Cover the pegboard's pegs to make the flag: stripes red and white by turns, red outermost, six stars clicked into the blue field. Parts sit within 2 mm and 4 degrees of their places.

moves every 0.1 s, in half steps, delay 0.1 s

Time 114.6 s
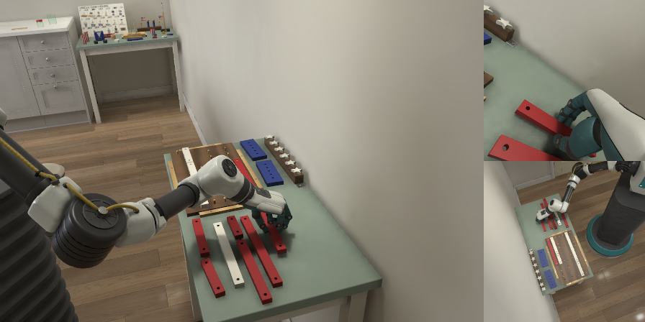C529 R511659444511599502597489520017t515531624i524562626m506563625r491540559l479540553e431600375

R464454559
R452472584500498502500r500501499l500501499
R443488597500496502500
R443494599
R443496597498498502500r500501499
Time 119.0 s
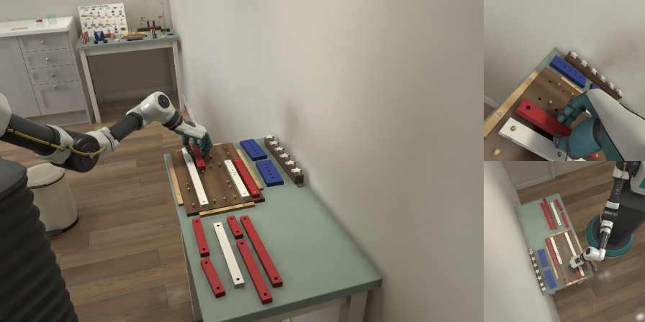C529 R454655540503600502597497526017t515530625i523562626m506563625r490543556l478542551e389609462

R496500500t500494500i500505500m500505500
Ri500505499r500500503l500499501
R496498498502500500500t500494500r500499504l501498505
Rt500494501i500501500m500499500r500498507l500499504
R496496500t500494501i500499500m500499500r500499504l500499503
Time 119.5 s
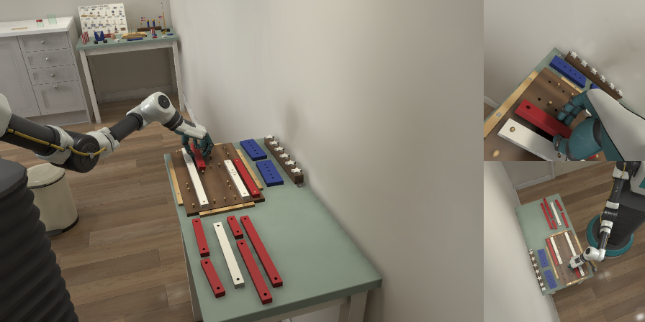C529 R454656540503600502597497526025t515528624i524569625m506569626r490542559l478540554e389609462

R496482500t500494501r500500504l500500502
R496468496500498500500t500494501r500500502
R504462478500492498500t500498500r500500502l500500502
R514468453500486498500t500502500r500500502
R527480428500484498500t500503500r500500502l500500502
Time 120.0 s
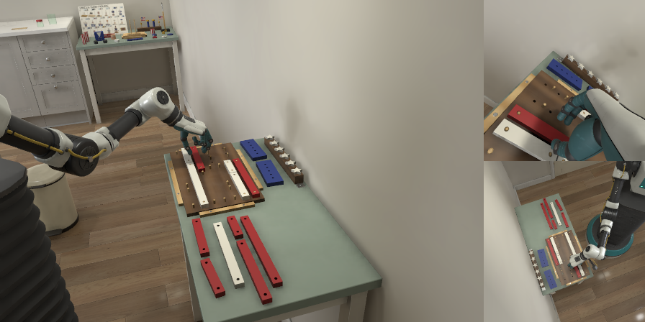C529 R454651538503600502596496528030t515523625i523568625m506568626r490541564l478540557e388611461

R533490413502482498500t500503500
R535496407502482498500r500499501l501500501
R535496409500484498500
R530496417500484498500l501499501
R525496428500484500500
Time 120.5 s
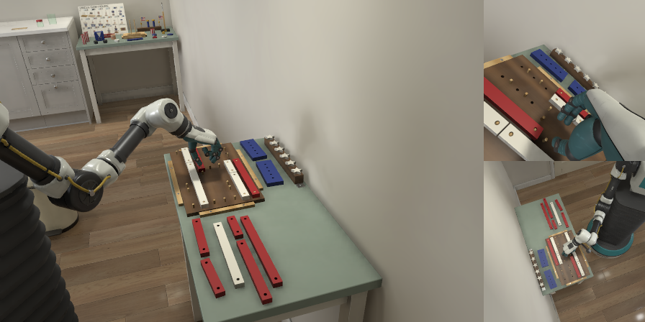C529 R464649514505600504590494544026t515526625i523568625m506568625r490540566l479540559e395623440

R518496444500486500500
R513496459500488498500
R506496479
hold
hold
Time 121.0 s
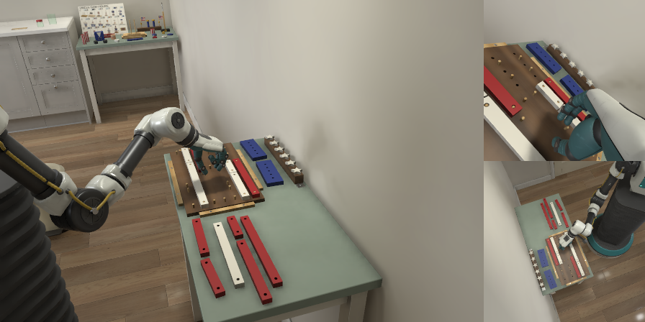C529 R469649503505600505584493553026t515526625i523568625m506568626r490540566l479539560e402626425

hold
hold
R498496498 B501502497
B505509487
B512518474
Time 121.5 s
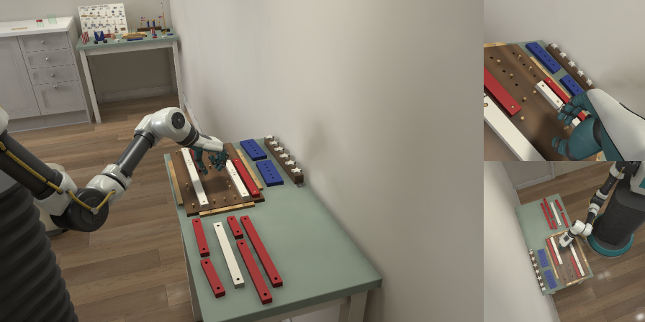C529 R469649502505600505585493552026t515526625i523568625m506568626r490540566l479539560e402626425

B518527461
B524534450
B528540441
B532545433
B535548427
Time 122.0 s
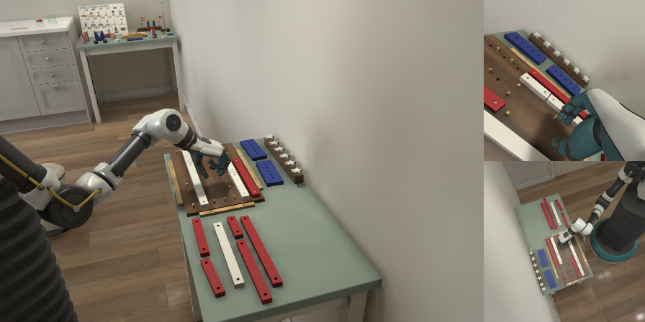C529 R471648494506600504593493536026t515526625i523568625m506568626r490540566l479539560e392626430

B535549426
B535548427
B533545431
B530542436
B526537445
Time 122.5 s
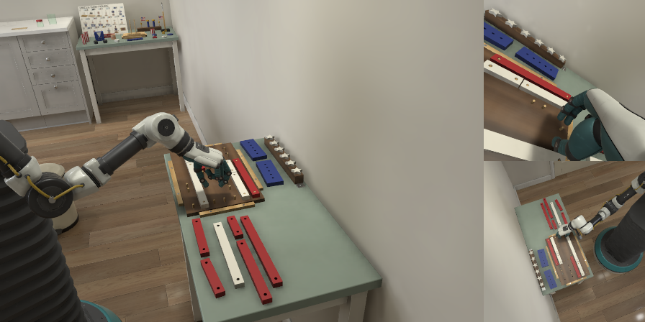C529 R472649481506600502599493509026t515526625i523568625m506568625r490540566l479539560e378626440

B521530455
B514522467
B508513481
hold
hold
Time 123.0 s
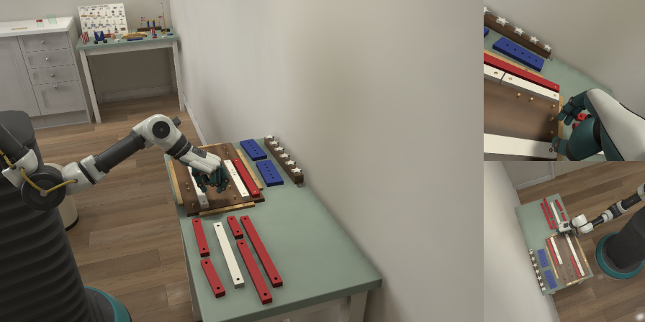C529 R471649476507600501600493496026t515526625i523568625m506568626r490540566l479539560e372626447

hold
hold
hold
hold
hold
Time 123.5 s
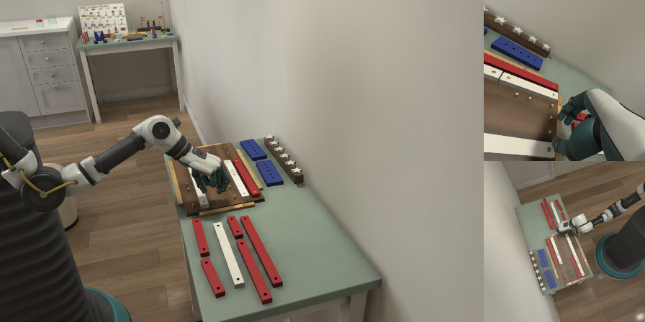C529 R471649475507600501600493496026t515526625i523568625m506568626r490540566l479539560e372626448

hold
hold
R498496478500496500500
R498496454500492498500
R501496432500488498500
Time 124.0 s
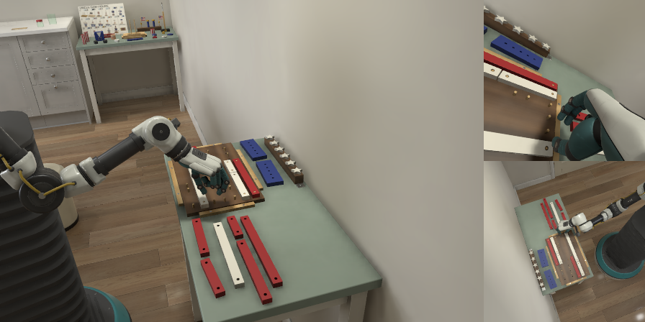C529 R471649472507600501600493498026t515526625i523568625m506568625r490540566l479539560e372626446

R500496418500486498500
R501494408500484498500
R503496402500484498500
R502496400500484498500
R501496402500484498500
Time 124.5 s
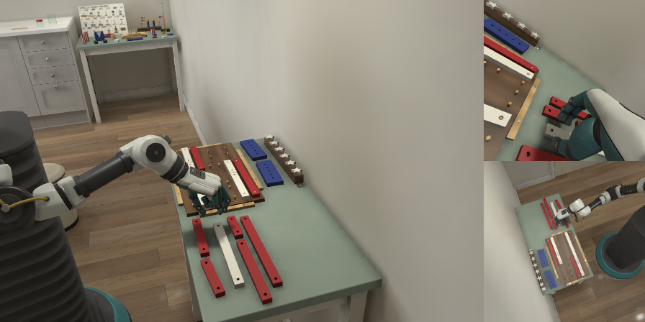C529 R472649448508600502599492512026t515526625i523568625m506568626r490540566l479539560e372618415

R502494400500484498500
R502494400500486498500
R502496398500486498500
R503498402500484498500
R504502415500484498500
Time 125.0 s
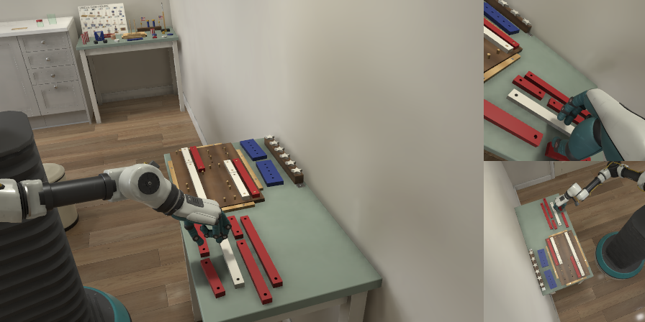C529 R473649421509600503596490526026t515526625i523568625m506568626r490540566l479539560e372589385

R503510430500484498500
R502520452498488498500
R500524474498490498500
R495516492500494500500
R496504500
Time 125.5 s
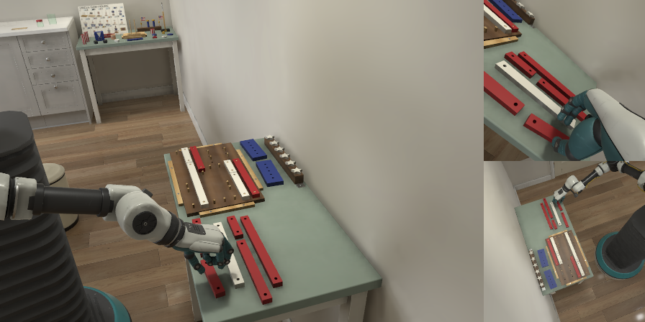C529 R475654406510599504592489538026t515526625i523568625m506568626r490540566l479539560e374578381

hold
hold
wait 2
R496496504
hold
hold
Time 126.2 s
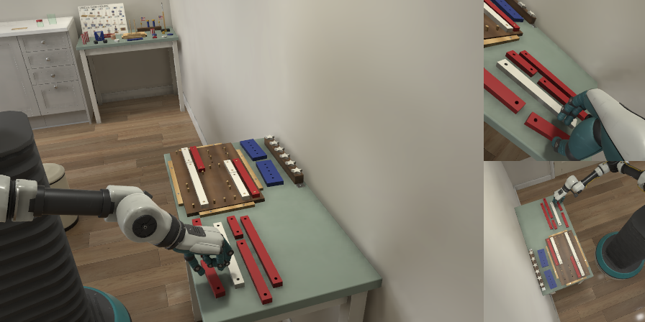C529 R475655407510599504592489538026t515526625i523568625m506568626r490540566l479539560e374580381

hold
R500502504
R502508506502498498500
R501510508
R498512504500500500500
R498518502
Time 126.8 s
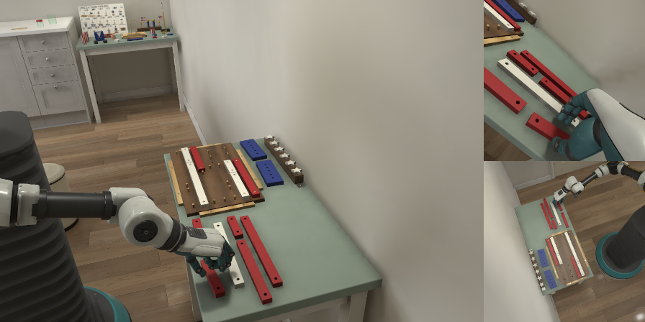C529 R475657407511599505592488538026t515526625i523568625m506568626r490540566l479539560e373584383

R498520502
R496514502
hold
hold
Rt500505500i500495500m500495500
Rt500505500
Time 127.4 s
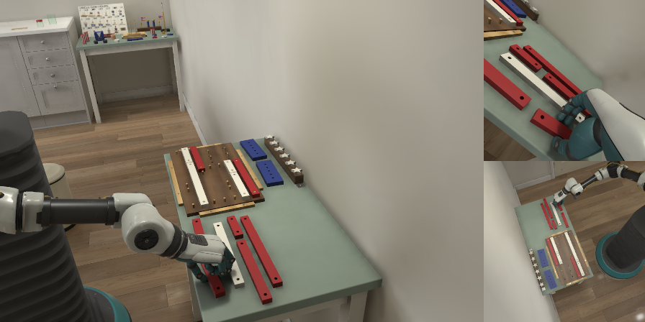C529 R475661407510599505592489538026t515526625i523568625m506568626r490540566l479539560e373590385

Rt500505500i500495500m500494500
Rt499500500i500497500m500499500
Rt500508498i500496499m500496498r500500499l500500499
Rt501516495i499493498m500493497r500500497l500500498
Rt502522493i499491497m499490496l501500497
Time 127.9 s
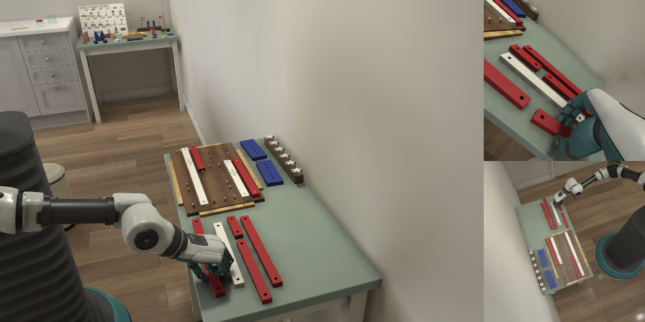C529 R475661407510599505592489538019t515529625i524563626m506563626r490540566l479539560e373589385

Rr500500497
Ri498490497m499490496r500500497l501501497
Rr500500497
Rr500500497l500500498
Rr500500497l500500498
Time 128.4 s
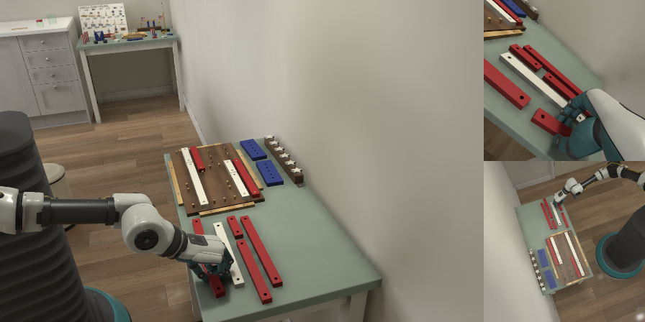C529 R475661407510599505592489538017t515531624i523563626m506562625r490540561l479540555e373590385

hold
R498486502r500501497l500501498
R498470502
R497452510
R492442527500502500500r499501499l500501499
R482448556500504500500
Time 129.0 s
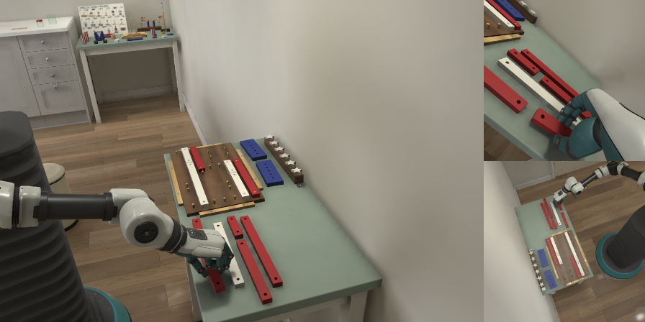C529 R475656408510599505592489538017t515531624i523563626m506562625r491541557l479540552e373583383

R473466588500504502500
R468482607500504502500r500501499l500501499
R468490611500504500500
R468496609500504500500
R468498611500504500500
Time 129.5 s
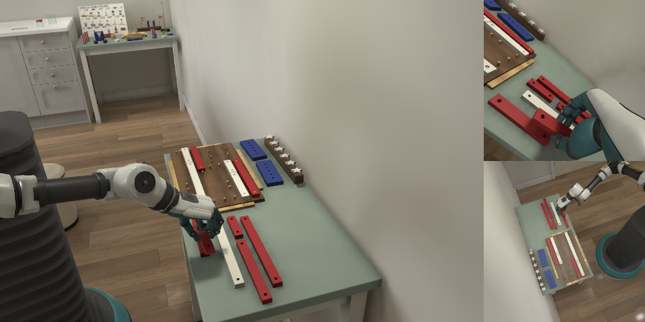C529 R469648430510599504593489535017t515531624i523562626m506562625r490542556l478542551e371586383

R470498611500504502500
R470498613500504502500
R470498613
R470498611498502500500
R472500604498504502500
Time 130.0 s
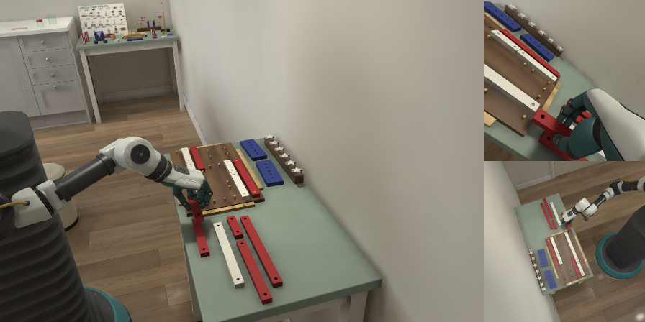C529 R461648459509599504594490532017t515531624i523562626m506562625r490542556l478542551e365619409

R473504592500504502500
R479512572500504500500
R486522547
R492520527500502500500
R495510510
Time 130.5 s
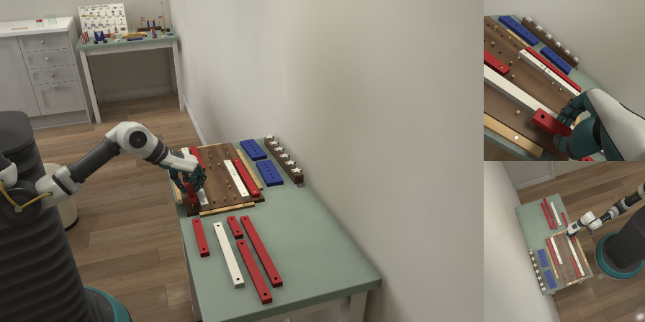C529 R455650480509600502595491529017t515531624i523562626m506562625r490542556l478542551e359631440

hold
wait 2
R498496502
hold
R500496500
hold
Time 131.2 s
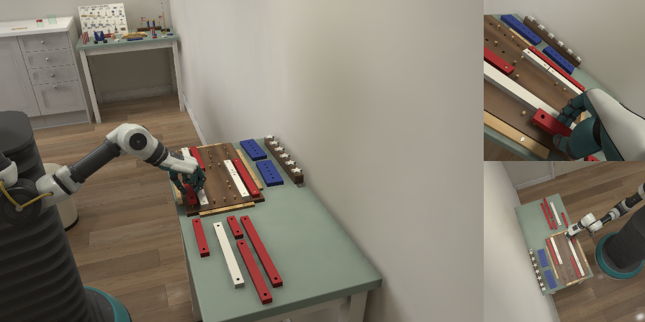C529 R454653482509600502596491528017t515531624i523562626m506562625r490542556l478542551e358632442

hold
hold
R498500502502498500500
R498502502506496500500
R498504502
R498502502
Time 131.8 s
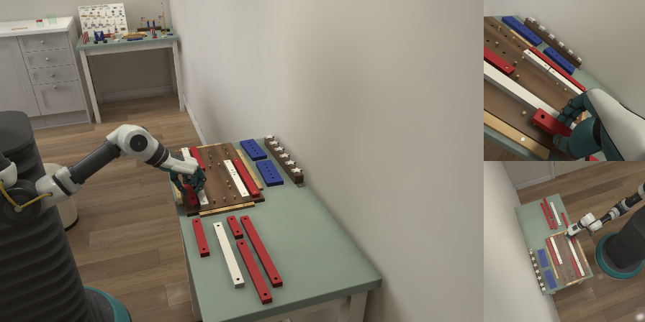C529 R454653482509600505595490529017t515531624i523562626m506562625r490542556l478542551e358632441

R498502502
R498504500
R498506500
R498506500
R498504502
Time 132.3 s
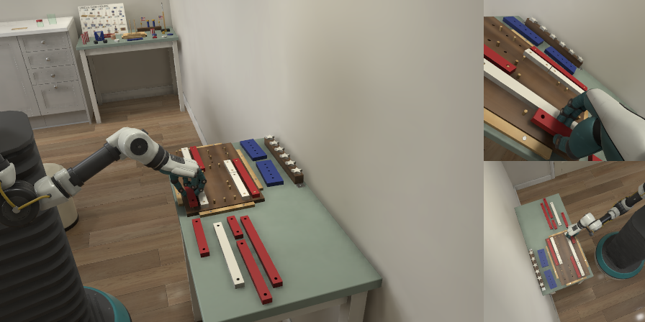C529 R454655482509599505595490530017t515531624i523562626m506562625r490542556l478542551e357632440

hold
hold
Rt501516495i499492497m500493497r500501500
Rt500505499i500497499m500498499
Rt500499500i500501500m500501500r500499500
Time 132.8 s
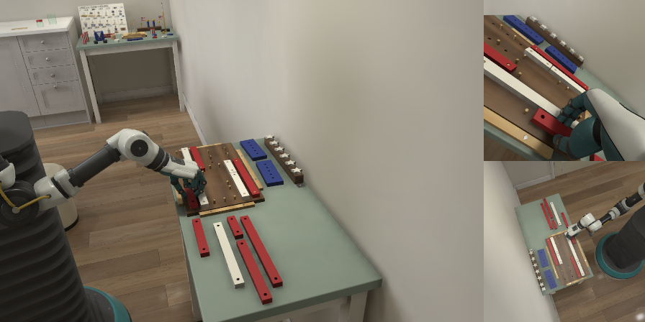C529 R454656482509599505595490529017t515530624i523562625m506562625r490542556l478542551e357632440

Rt500497500i500503500m500503500r500499500
Rt500497500i500505500m500505500
Rm500504500
hold
Ri500504501m500502501
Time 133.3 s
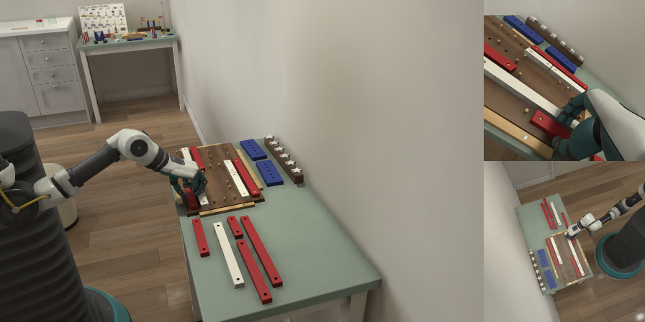C529 R454656482509599505595490530024t515526625i523565625m506566625r490542556l478542551e357632440

R500496500i500504501m500502501
R500482500i500505501
R500466498
R504462476i501500500r500499502l500499503
R512466449500502498500i501498500r500499506
R518480420m500499500r500500505l501498506
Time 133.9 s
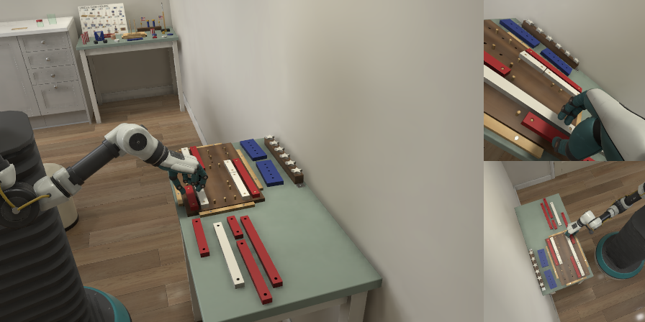C529 R455650478509599505595490529027t515526625i523569626m506568626r490541557l478541552e359631437

R523492402498502500500r500500503l500499503
R524496394498502500500r500500502l500500503
R524496396r500500502l500500502
R521504410498502498500
R518512426r500500502
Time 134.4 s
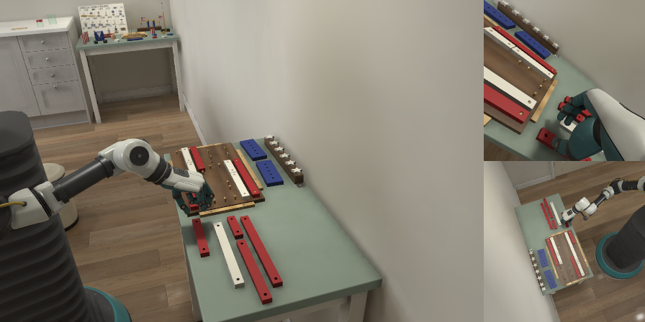C529 R462649451510599504595490528026t515526625i524567626m506567626r490541563l478540557e365615404

R512522451498502500500r500500502l500500501
R506528473
R501520490r500500502
Rl501499501
hold
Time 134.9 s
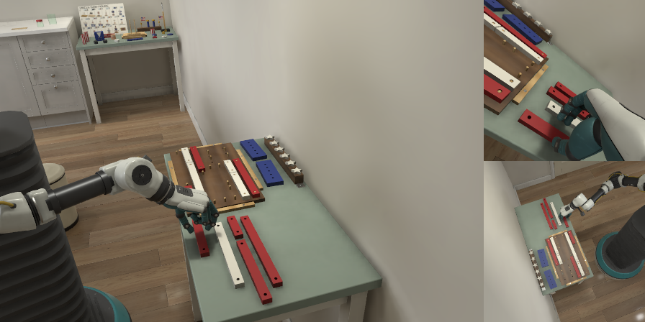C529 R465655442510599503596490527026t515526625i524567626m506567626r490541566l478540559e366608396

hold
R500510502500502498500
R502522504
R500528504500502498500
R500526502
R498516502
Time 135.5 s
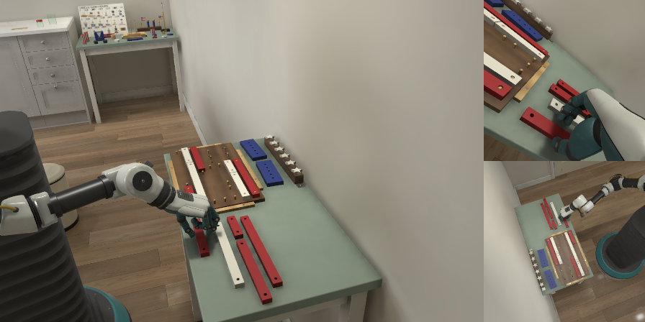C529 R465659442511599503596489526026t515526625i524567626m506567626r490541566l479539559e364611399

hold
hold
Rt501506500i500494500m500494500
hold
Rt501506500i500493500m500494500
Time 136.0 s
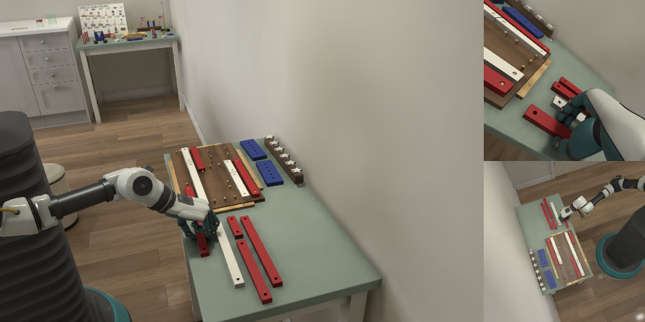C529 R465661442511599503596488526021t515528625i524565626m506564626r490541566l479539559e363613400

Rt500503499i500498499m500498499
R500500500t501510497i499495498m500496498r500500499l500500499
Rt502518494i498492497m500492496r500500497l500500497
Rt502522493i498490497m500490496
Rr500500497
